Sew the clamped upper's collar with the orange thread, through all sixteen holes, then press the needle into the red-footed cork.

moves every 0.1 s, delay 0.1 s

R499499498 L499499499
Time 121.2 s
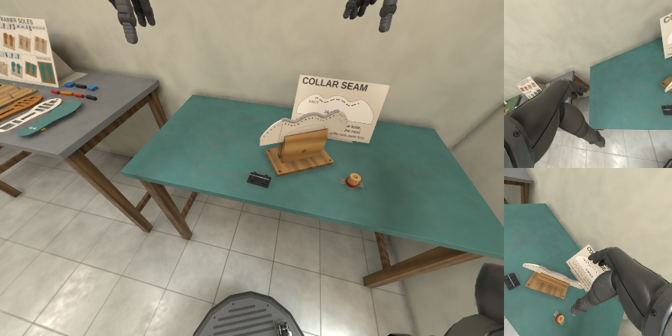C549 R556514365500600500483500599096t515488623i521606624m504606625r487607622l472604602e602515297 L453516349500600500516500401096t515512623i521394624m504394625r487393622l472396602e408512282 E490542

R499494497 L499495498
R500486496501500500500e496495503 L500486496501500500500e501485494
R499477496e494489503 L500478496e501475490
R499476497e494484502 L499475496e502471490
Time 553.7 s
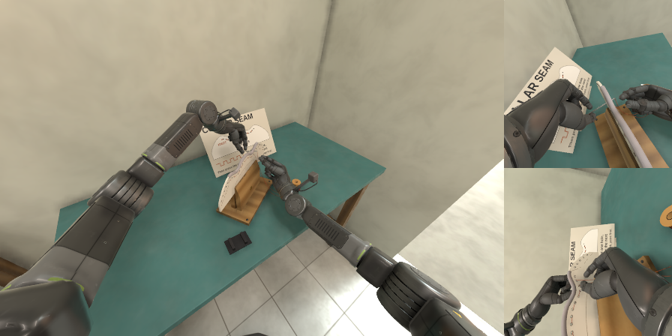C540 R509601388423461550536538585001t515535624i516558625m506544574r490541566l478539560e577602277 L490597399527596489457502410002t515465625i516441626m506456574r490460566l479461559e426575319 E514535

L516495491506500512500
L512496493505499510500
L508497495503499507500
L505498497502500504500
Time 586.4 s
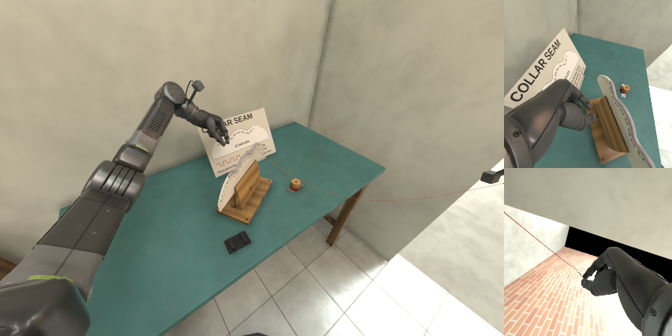C540 R695571337588538471536488593000t515540624i516553626m507544570r491540563l478539557e628542252 L474585393548577458458478412002t515465624i516442626m506456575r490460566l479461559e424568321 E514535

R452514527511499512500e491502516
R451514526511499512500e491503515
R452516524511499513500e491504515
R452515524511499513500e491505514
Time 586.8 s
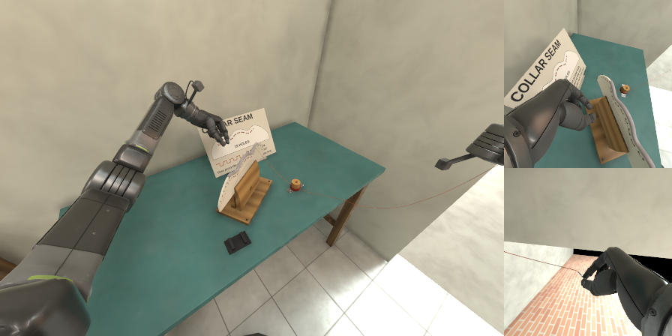C540 R676578349580556479537480591000t515540624i516553626m507544570r491540563l478539557e625543258 L474585393548577458458478412002t515465624i516442626m506456575r490460566l479461559e424568321 E514535

R451513523511498514500e491503515
R451515521511498514500
R450513521511498515500
R450514520511498516500
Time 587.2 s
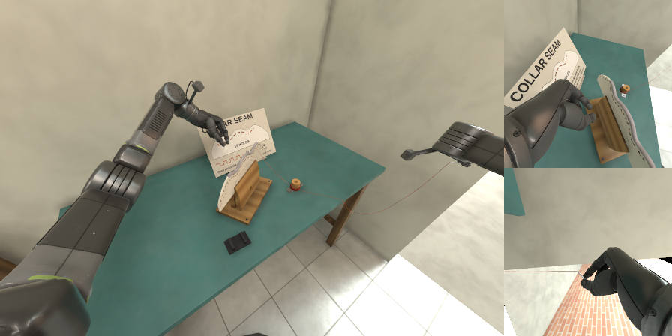C540 R656585359568573491540474588000t515540624i516553626m507544570r491540563l478539557e622544263 L474585393548577458458478412002t515465624i516442626m506456575r490460566l479461559e424568321 E514535

R449513519511498516500
R451513517510498516500e492507511
R451513517510498517500e492506510
R452512516510498518500
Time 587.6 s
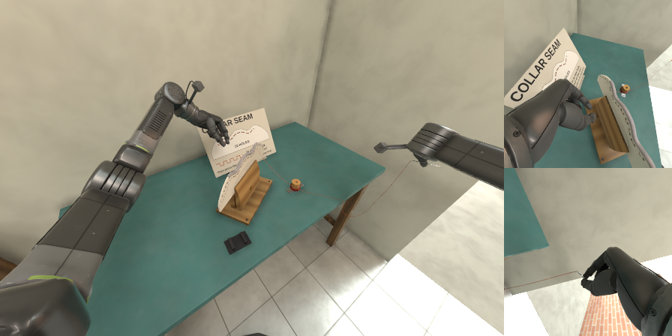C540 R635591368551586504544470585000t515540624i516553626m507544570r491540563l478539557e619548267 L474585393548577458458478412002t515465624i516442626m506456575r490460566l479461559e424568321 E514535

R452512515510498518500
R454511514510498518500
R456510513509497517500
R456510512509497518500e494510506
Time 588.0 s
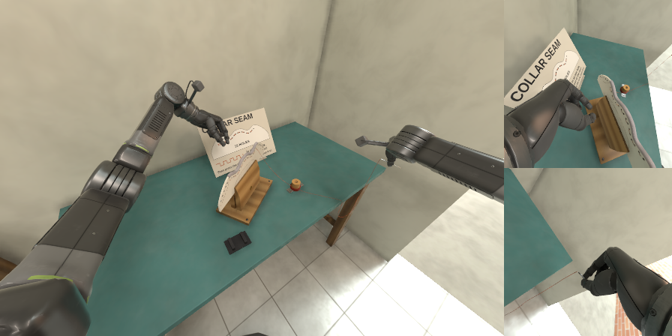C541 R616597375528594517549470582000t515540624i516553626m507544570r491540563l478539557e616552270 L474585393548577458458478412002t515465624i516442626m506456575r490460566l479461559e424568320 E514535

R458509510508497518500
R459509509508497518500
R459510509507497518500
R460510509507497519500
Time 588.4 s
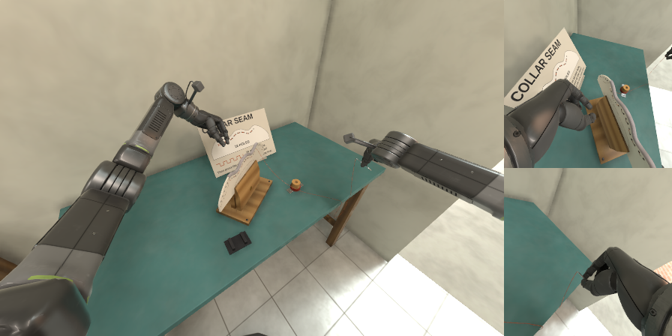C540 R598601380504596529553473581000t515540624i516553626m507544570r491540563l478539557e615556273 L474585393548577458458478412002t515465624i516442626m506456575r490460566l479461559e424568321 E514535

R462509508507497519500e494514504
R462509507507496519500e495514503
R463508505506496518500
R465509504506496518500
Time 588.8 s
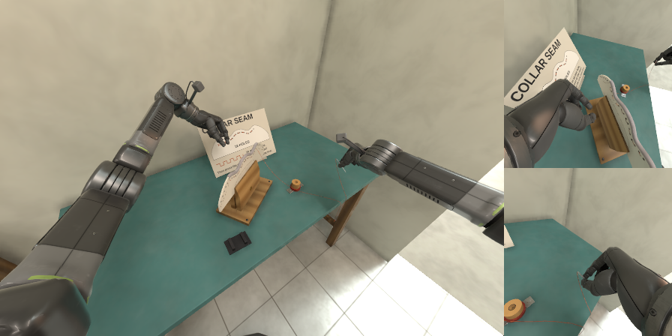C540 R581605384478590537555480581000t515540624i516553626m507544570r491540563l478539557e612562274 L474585393548577458458478412002t515465624i516442626m506456575r490460566l479461559e424568320 E514535

R466509504506496519500
R466510503506496519500
R467511503505496519500
R468512502505496519500e490520501
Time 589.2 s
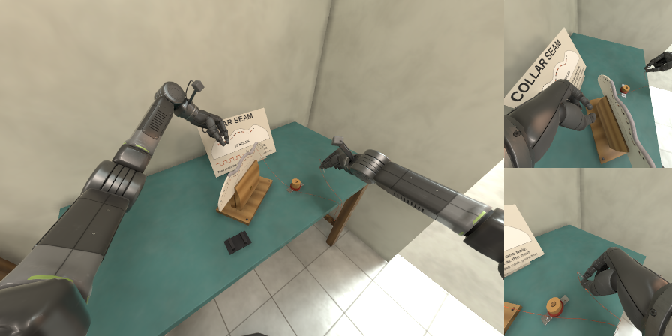C541 R566609386454578542555488583000t515540624i516553626m507544570r491540563l478539557e610570274 L474585393548577458458478412002t515465624i516442626m506456575r490460566l479461559e424568320 E514535

R470513501505496519500
R472514500505497519500
R476515499503498517500
R481513498503498514500
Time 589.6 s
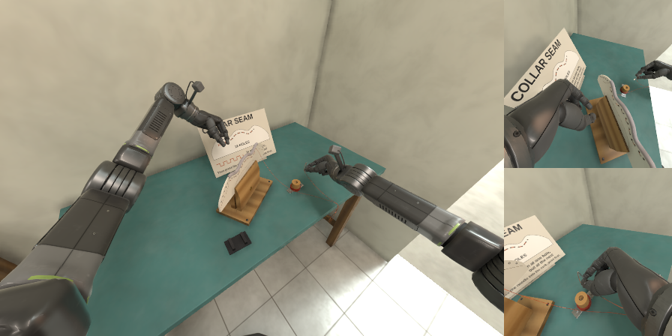C540 R553614387434561543552496585000t515540624i516553626m507544570r491540563l478539557e606579275 L474585394548577458458478412002t515465624i516442626m506456575r490460566l479461559e425568321 E514535

R488508498502499509500
R492506498501499506500
R496502499501500503500
hold
